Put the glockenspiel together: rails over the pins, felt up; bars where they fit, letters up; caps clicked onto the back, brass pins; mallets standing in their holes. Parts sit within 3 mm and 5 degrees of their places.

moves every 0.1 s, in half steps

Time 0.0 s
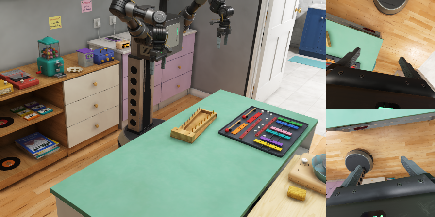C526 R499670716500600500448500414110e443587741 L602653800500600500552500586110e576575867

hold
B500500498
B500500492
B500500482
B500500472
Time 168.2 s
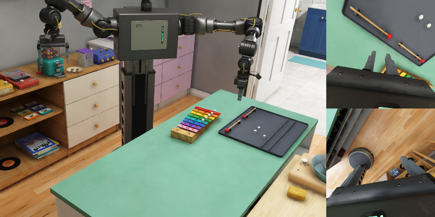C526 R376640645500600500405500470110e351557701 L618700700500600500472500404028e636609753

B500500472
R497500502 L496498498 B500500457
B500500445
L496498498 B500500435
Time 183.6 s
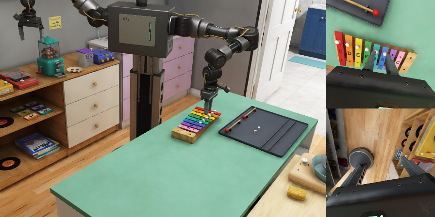C526 R327634714500600500403500523110e333550775 L567701653500600501449501414029e613608683

R500458500e500458500 Le493472492
R501454502e500456500 Le493472492
R500452500e500454500 Le493472492
R500452500e500452500 Le492472491
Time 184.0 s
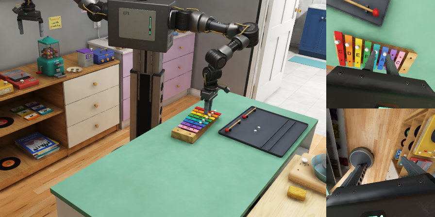C526 R327625714500600500403500523110e333541775 L567701653500600501449501414029e612603681

R500452500e500452500 Le492470491
R500452500e500452500 Le491472489
R500454500e500452500 Le492472491
R500456500e500454500 Le490472490
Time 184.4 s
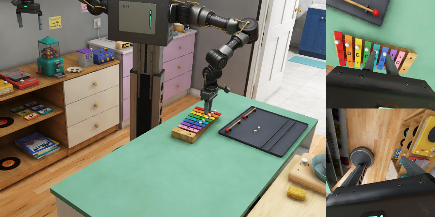C526 R327617714500600500403500523110e333532775 L567701653500600501449501414029e610597679

R500460500e498458501 L500498500e491474492
R500464500e498464501 Le492478493
R500468500e500468500 Le494482494
R501472502e500472500 Le494484494
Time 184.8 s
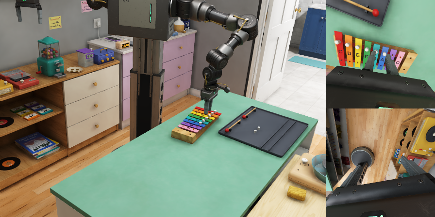C526 R327609714500600500403500523110e333525775 L567701653500600501449501414029e608593677

R500478500e500478500 L500498500
R500484500e500484500
R500492500
hold
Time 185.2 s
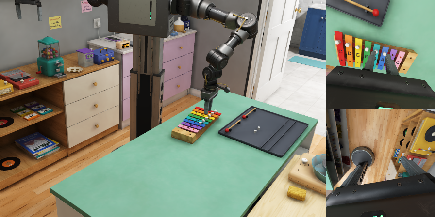C526 R327606714500600500403500523110e333521775 L567701653500600501449500414029e607591677

hold
L518500503
L541500507
L575504510
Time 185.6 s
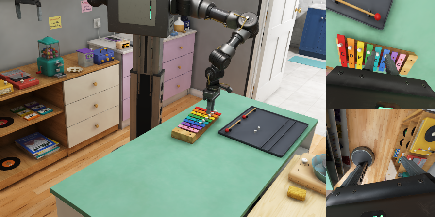C526 R326606714500600500403500523110e333521775 L572701654500600501449500414029e609591679

L598506513
L614508518
L619506519497500499500
L621506518
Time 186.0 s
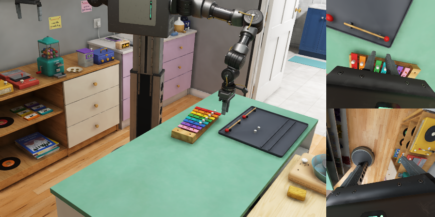C526 R327605714500600500403500523110e333521775 L593702657500600500449500414029e617589691

L623506517
L620506516
L620506516500498500500
L621506518
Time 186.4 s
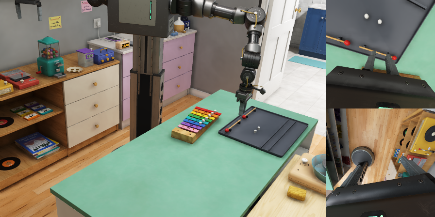C526 R327606714500600500403500523110e333521775 L617704660500600500450500414029e622588700

L623508517
L617516516
L605528514
L572546509499500498500
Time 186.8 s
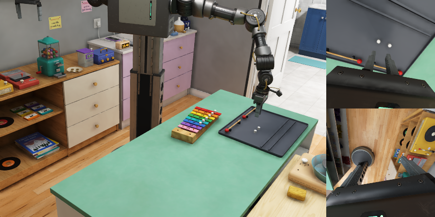C526 R327605714500600500403500523110e333521775 L638708663500600500450500413029e622589701

L540560505
L513554502
L503538501
L500520500
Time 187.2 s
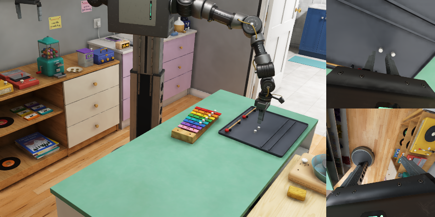C526 R327606714500600500403500523110e333521775 L642717663500600500450500414029e619596696

hold
hold
L499500498
hold
hold
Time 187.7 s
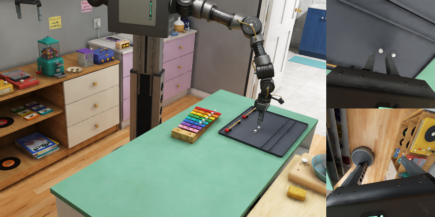C526 R327606714500600500403500523110e333521775 L642718663500600499450500413029e618597695

hold
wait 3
L499498498
hold
hold
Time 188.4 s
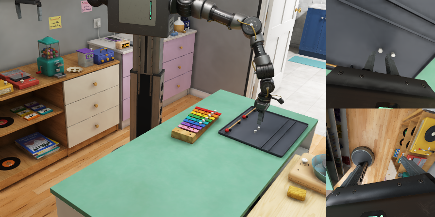C526 R327606714500600500403500523110e333521775 L641717663500600499450500413029e618597695

hold
L500512500
L498526501
L497538499501500502500
L500540500
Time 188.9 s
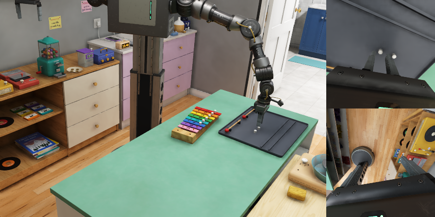C526 R327606714500600500403500523110e333521775 L641721663500600500450500413029e616601694

L500532500
L500522500
L500512500
hold
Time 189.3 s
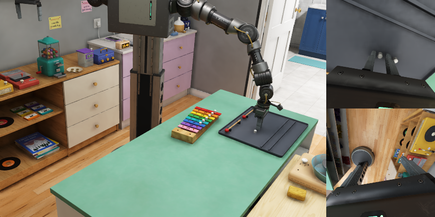C526 R327605714500600500403500523110e333521775 L641727663500600500450500413029e614606692

hold
hold
L500500500500500500472
hold
hold
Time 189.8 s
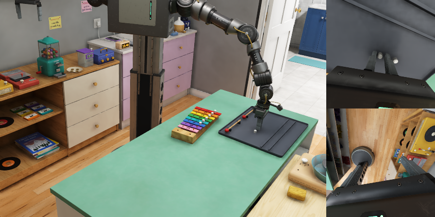C526 R327606714500600500403500523110e333521775 L641727663500600500450500413017e614606692

hold
hold
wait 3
L501480502
L498456501
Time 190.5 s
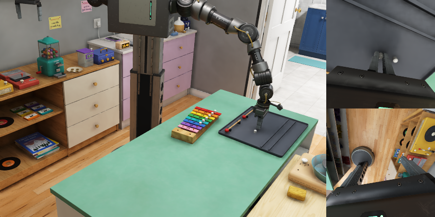C526 R327606714500600500403500523110e333521775 L641725663500600500450500413013e614605692

L495424499
L482404497
L453410490
L419430484
